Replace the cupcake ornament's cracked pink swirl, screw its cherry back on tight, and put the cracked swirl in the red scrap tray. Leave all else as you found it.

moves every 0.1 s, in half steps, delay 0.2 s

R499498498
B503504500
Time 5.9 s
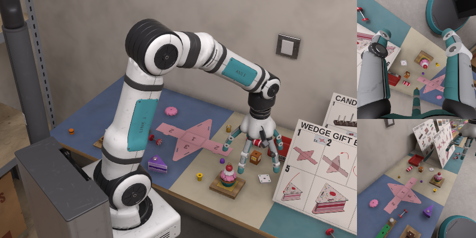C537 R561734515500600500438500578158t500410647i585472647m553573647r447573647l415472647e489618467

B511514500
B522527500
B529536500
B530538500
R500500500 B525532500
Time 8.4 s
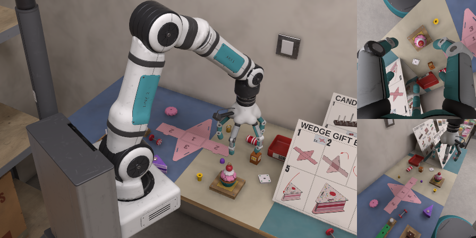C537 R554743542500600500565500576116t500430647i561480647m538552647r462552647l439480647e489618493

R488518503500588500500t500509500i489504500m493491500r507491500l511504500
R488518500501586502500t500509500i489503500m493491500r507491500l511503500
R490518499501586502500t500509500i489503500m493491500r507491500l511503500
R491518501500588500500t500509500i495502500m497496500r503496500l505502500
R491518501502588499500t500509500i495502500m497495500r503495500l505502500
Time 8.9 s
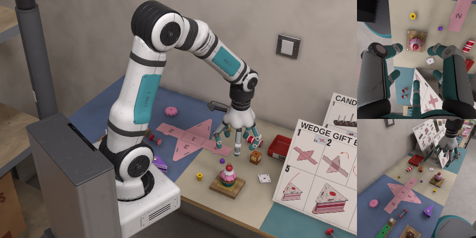C537 R551748543500600500600500506085t500444647i545485647m528538647r472538647l455485647e491619495

R491518501502588499500t500510500i496501500m498497500r502497500l504501500
R491518501500588500500t500506500
R493520500500588500500t500506500
R495522499500588500500t500504499i495502499m497496499r503496499l505502499
R495522499500588500500i500501500m499499500r501499500l500501500
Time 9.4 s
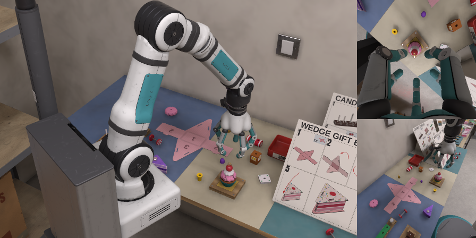C537 R549754544500600500567500425069t500457647i539487647m525534647r475534647l461487647e492620497

R495522499502588499500t500501500
R495522499502588499500m501501500r499501500
R497522499500588500500i501499500l499499500
R497524499500586500500
R499526498500580500500
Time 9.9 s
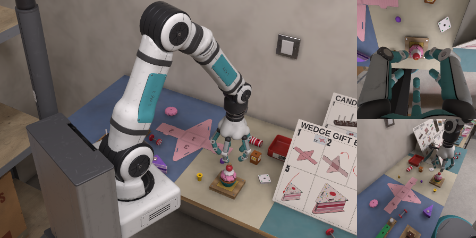C537 R548760544500600500499500400066t500459647i539488647m524533647r476533647l461488647e495622500

R498518497502552499500
R498510497
hold
R499500498500500500500
R501500497
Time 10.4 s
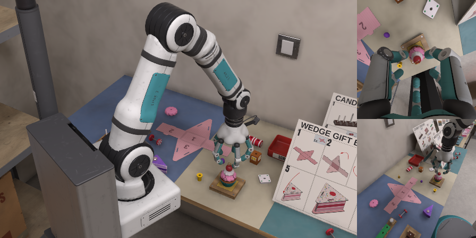C537 R548764544500600500462500408066t500459647i539487647m524533647r476533647l461487647e498623502

hold
hold
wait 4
R500496496
hold
hold
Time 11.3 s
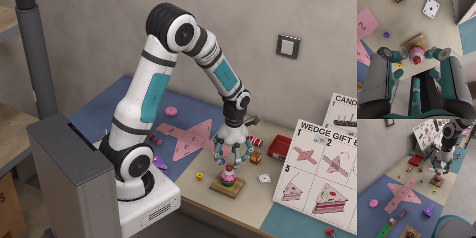C537 R548764544500600500461500408066t500459647i539487647m524533647r476533647l461487647e498623502

R498498497
hold
R498500497t500502500i498501500m499499500r501499500l502501500
R500508496t500506500i495502500m497496500r503496500l505502500
R500516496i495502500l505502500
R500520496t500506500i495502500m497496500r503496500l505502500
R500518496t500506500i495502500m497496500r503496500l505502500
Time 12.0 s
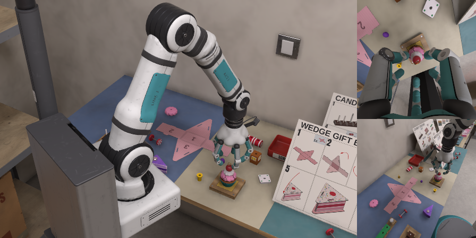C537 R548766544500600500461500408059t500463647i536489647m522530647r478530647l464488647e499624503

R500516496t500506500i495502500m497496500r503496500l505502500
R498516497t500506500i495502500m497496500r503496500l505502500
R498514497t500505500i494501500m497496500r503496500l506501500
R500514496t500505500i494501500m497496500r503496500l506501500
R501512497t500505500i494502500m497496500r503496500l506502500
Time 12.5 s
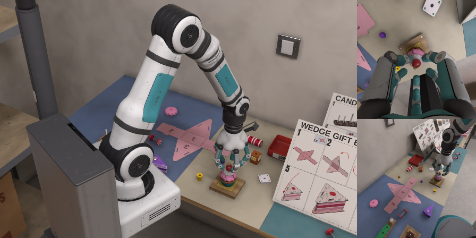C537 R548771543500600500461500408044t500472647i529491647m518525647r482525647l471491647e502626505

R501510497t500505500i494502500m497496500r503496500l506502500
R499506498t500506500i494502500m497496500r503496500l506502500
R499506498t500506500i494502500m497496500r503496500l506502500
R499504498t500506500i494502500m497496500r503496500l506502500
R501504497t500502500i494502500m497495500r504496500l506502500
